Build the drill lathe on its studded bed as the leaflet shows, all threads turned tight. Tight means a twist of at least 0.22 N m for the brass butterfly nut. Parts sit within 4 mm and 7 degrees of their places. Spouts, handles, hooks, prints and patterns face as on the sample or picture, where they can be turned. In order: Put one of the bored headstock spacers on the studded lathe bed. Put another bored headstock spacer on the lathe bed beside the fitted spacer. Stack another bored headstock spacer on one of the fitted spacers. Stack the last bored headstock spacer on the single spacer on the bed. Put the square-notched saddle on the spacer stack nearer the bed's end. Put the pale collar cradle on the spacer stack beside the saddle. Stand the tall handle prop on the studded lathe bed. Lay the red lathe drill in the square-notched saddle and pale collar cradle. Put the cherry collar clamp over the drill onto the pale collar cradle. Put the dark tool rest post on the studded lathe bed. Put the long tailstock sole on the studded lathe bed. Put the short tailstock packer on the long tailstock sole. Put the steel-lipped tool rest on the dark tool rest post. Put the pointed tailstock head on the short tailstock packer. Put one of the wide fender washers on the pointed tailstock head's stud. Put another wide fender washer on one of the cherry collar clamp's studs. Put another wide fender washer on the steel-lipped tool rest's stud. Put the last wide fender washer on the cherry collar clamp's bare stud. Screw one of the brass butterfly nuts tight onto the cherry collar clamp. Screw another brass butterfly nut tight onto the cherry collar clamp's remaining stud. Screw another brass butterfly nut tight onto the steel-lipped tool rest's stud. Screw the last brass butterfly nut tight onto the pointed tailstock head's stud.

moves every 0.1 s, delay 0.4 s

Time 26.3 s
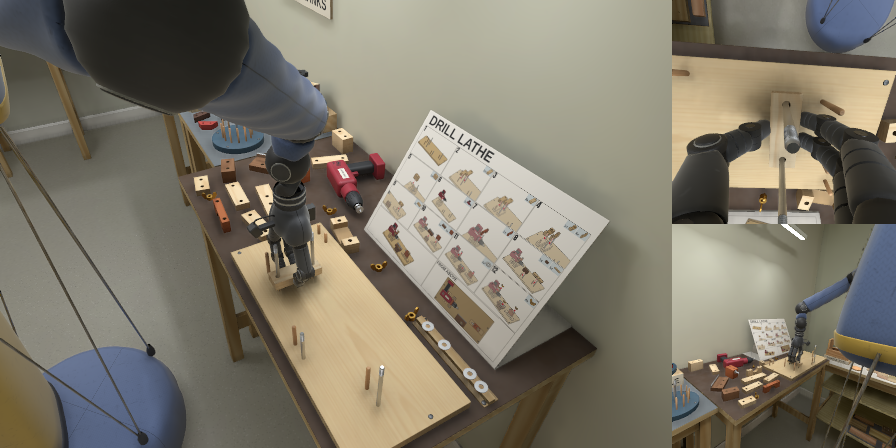C539 R480673426499600502452497588032t500473676i515527678m485527678e469523338

hold
Rt500510497i500491497m500491497
Rt500501500i500499500m500499500
Rt500498500i500501500m500501500
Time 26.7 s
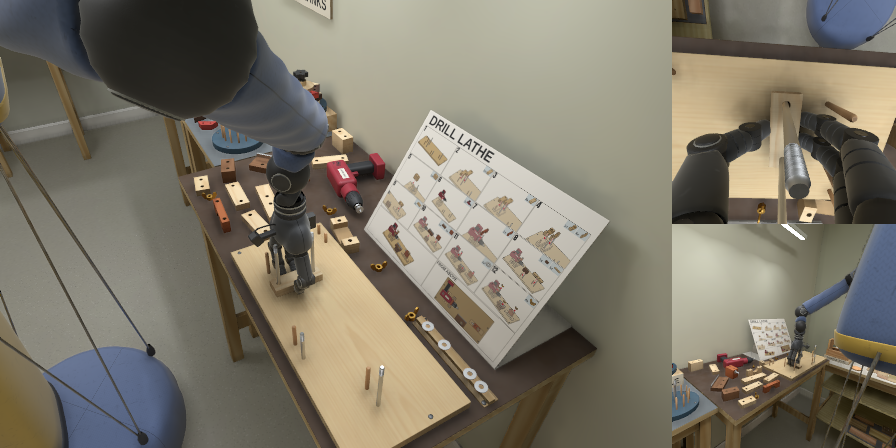C539 R479676427499600502452498588031t500473676i515527678m485527678e469524339

Rt500497500i500503500m500503500
Rt500496500i500504500m500504500
Rt500494501i500505500m500505500
Rt500492501
Rt500491502m500503500
Rt500491502
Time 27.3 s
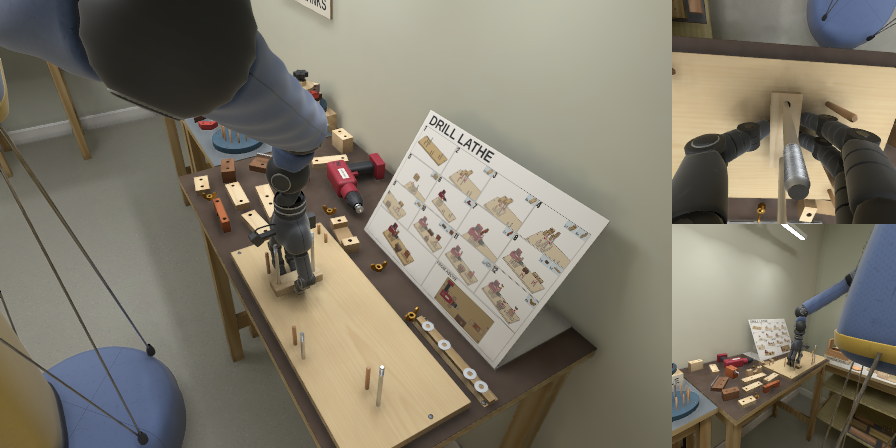C539 R480677427499600502452498588037t500471675i515531678m485531678e469525339

Rt500491502
Rt500491502
hold
Rt500492502
hold
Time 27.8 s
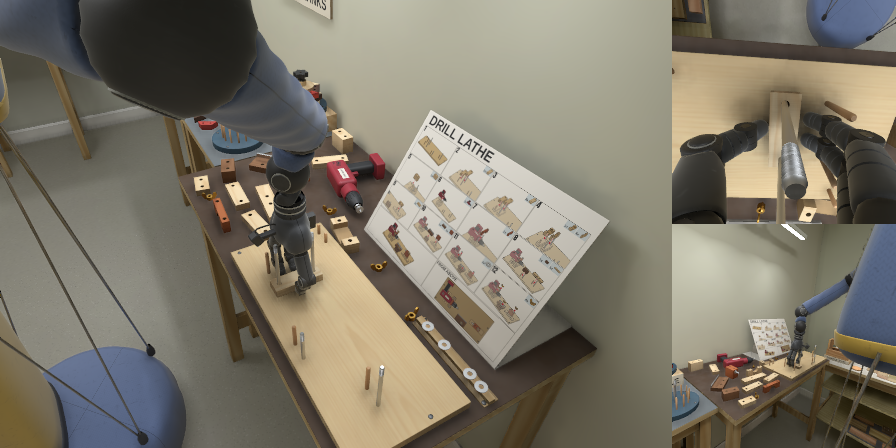C539 R480676427499600502452498588047t500465676i515534678m485534678e469525339

Rt500493502
R498498499
R498493499
R499481499
R499464500t500503499
R498453502i500502500m500502500e492482485
R498450503500499500500e492482486
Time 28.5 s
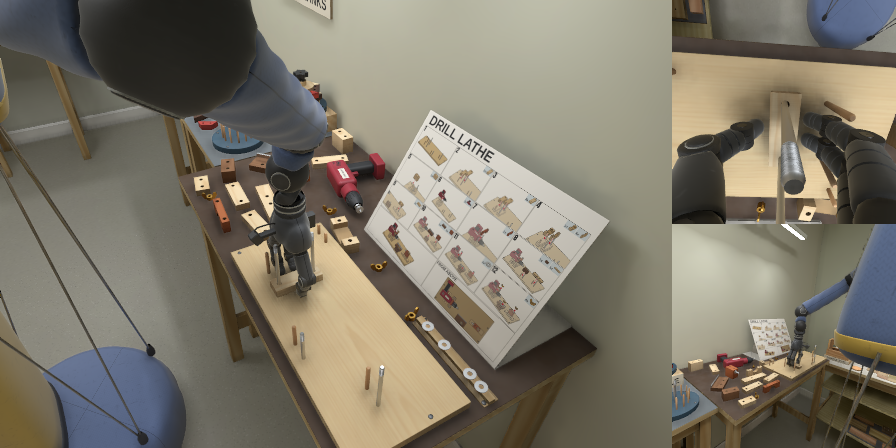C539 R479675426499600502452498588053t500459678i515534678m485534678e469524339

R500451510500497500500t500499499i500504500m500504500e497481494
R502452521499494500500
R504458534499490500500t500496500i500505500m500505500
R505466545499488500500
